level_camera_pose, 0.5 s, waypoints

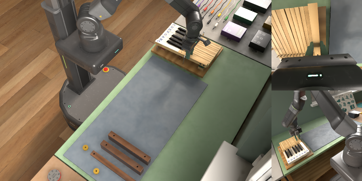R 276 1180 1023, 4 100 -3, -58 0 -81, 22. Base. Camera 1258, -1 83 56, 100 1 0
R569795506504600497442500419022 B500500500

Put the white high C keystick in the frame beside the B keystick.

R569797506504600497442500419032
